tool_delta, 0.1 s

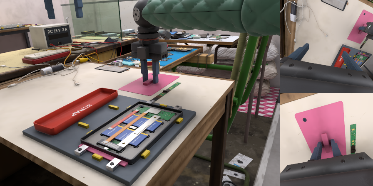R 21 238 719, 0 100 0, 82 0 -57, 30. L -235 18 741, 0 100 0, 88 0 -48, 110. Camera 253, -2 37 93, 100 6 0

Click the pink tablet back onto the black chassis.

R500500500500500500470 L500500500500500500500
